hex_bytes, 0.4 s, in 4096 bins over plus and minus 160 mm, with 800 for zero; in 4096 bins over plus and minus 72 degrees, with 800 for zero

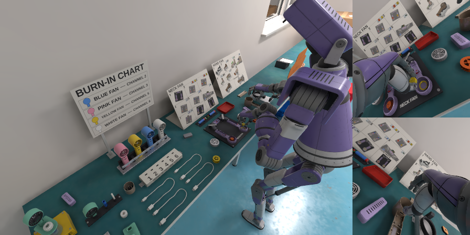R 543 785 1132, -22 92 32, -69 -38 62, 50, tips 15 14 124, 24 80 125, 6 80 125, -10 40 66. L 409 828 882, -5 100 5, 68 7 -73, 13, tips 15 -31 124, 24 -59 126, 6 -60 126, -10 -43 56. Base. Camera 899, -3 65 76, 100 5 0

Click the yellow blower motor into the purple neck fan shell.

80080080080080080079280080080080080080080080080080080080086680B83B7B67FB816FFE800800800800800800800800800800800800800800800
